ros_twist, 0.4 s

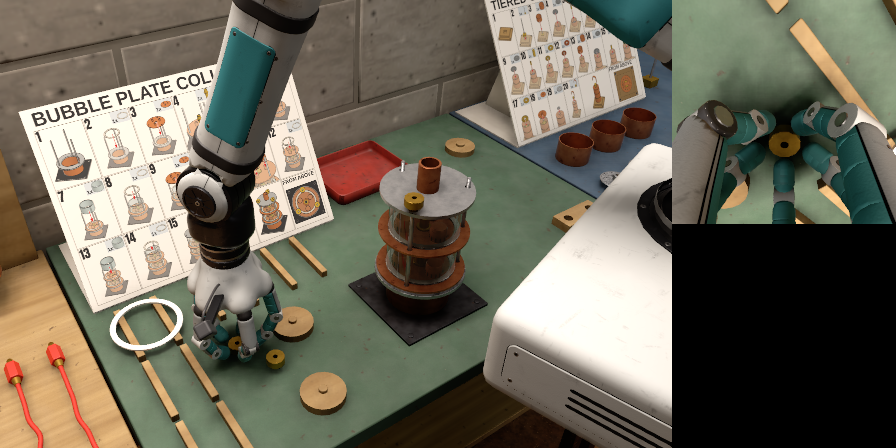R 533 155 24, 0 0 -100, 93 -38 0, 32, tips 0 -24 147, 22 -7 147, 14 19 147, -14 19 147, -23 -7 146. Base. Camera 38 544 679, 51 -62 -60, -77 -64 0

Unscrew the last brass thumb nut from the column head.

twist: {linear: {x: -0.033, y: -0.044, z: 0.185}, angular: {x: -0.01, y: 0.00, z: -1.15}}
gripper: {position: 0.033}
thumb: {thumb_x: 0.000, thumb_y: 0.000, thumb_z: 0.000}
index: {index_x: 0.000, index_y: 0.000, index_z: 0.000}
middle: {middle_x: 0.000, middle_y: 0.000, middle_z: 0.000}
ring: {ring_x: 0.000, ring_y: 0.000, ring_z: 0.000}
little: {little_x: 0.002, little_y: 0.001, little_z: 0.000}
cmd_vel: {linear: {x: 0.000, y: 0.000}, angular: {z: 0.000}}
